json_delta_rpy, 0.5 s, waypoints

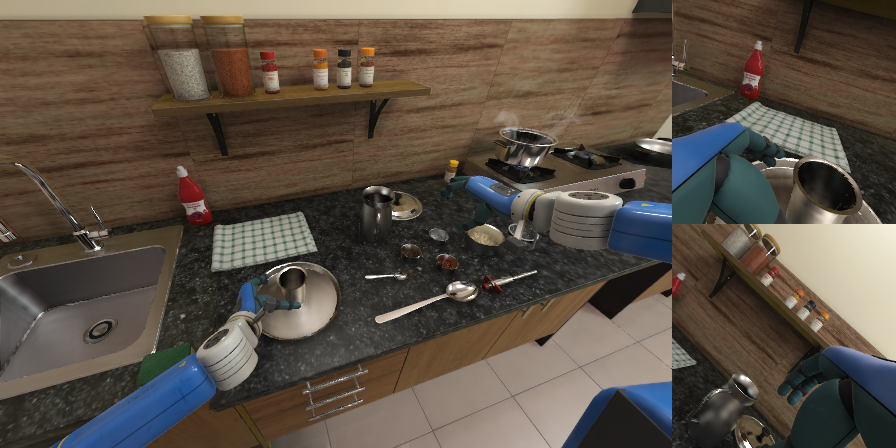R 561 -343 1084, 52 16 -84, 80 25 55, 58, tips 15 10 124, 21 83 125, 4 83 125. L 542 63 903, 53 -64 -56, -77 -64 0, 96, tips 15 12 123, 21 -106 124, 4 -106 126. Base. Head -9 38. Camera 138 -15 1419, 77 -12 -62, -15 -99 0

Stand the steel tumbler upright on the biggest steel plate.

{"right": {"position": {"x": 0.1, "y": 0.1, "z": 0.0}, "thumb": {"thumb_x": -0.1, "thumb_y": -0.5, "thumb_z": 0.5}, "index": {"index_x": 0.0, "index_y": 0.1, "index_z": 0.0}, "middle": {"middle_x": 0.4, "middle_y": -0.2, "middle_z": -0.8}}, "left": {"position": {"x": -7.0, "y": 47.6, "z": 61.7}, "thumb": {"thumb_x": 0.0, "thumb_y": 0.3, "thumb_z": -0.1}, "index": {"index_x": -0.1, "index_y": -0.2, "index_z": 0.3}, "middle": {"middle_x": 0.1, "middle_y": -0.2, "middle_z": 0.0}}, "base": {"forward": 0.0, "left": 0.1, "turn_left": 0.0}, "head": {"pan": -0.1, "tilt": 0.0}}
